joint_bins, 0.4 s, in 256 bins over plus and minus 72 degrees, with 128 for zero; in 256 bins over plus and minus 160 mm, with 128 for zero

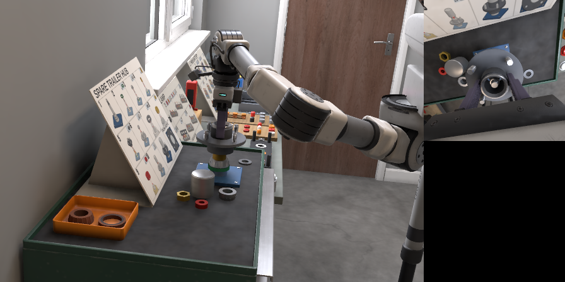R joints -46 106 73 107 69 100 -66, 678 -88 133, 0 -1 -100, 0 -100 1, 56. Torso joints 648. Base. Camera 582 1265 567, 8 -94 -33, -99 -11 7

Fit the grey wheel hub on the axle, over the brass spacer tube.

127 124 134 133 134 123 127 106 128 128 128 128
